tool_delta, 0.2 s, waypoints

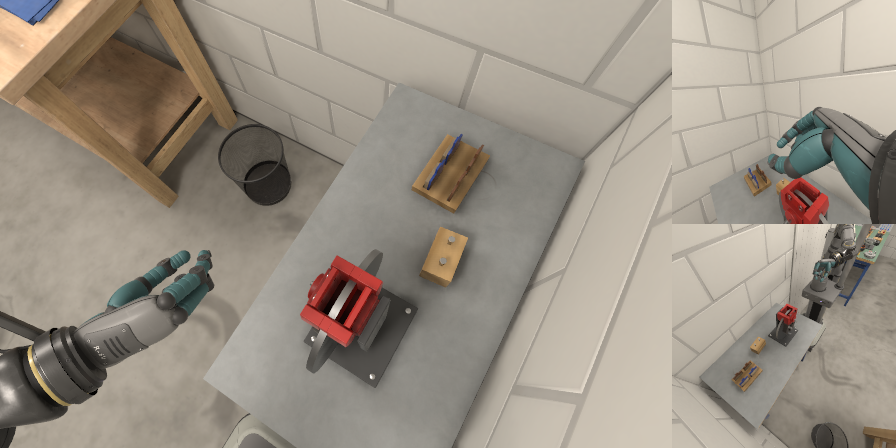R -174 365 102, 25 53 81, 95 -30 -9, 5, tips 13 26 103, 13 52 104, 5 36 61. Base. Camera 846, -8 94 34, 100 9 0

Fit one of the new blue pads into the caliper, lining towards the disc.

R470496516504479467512t499492502i499508502m500500500
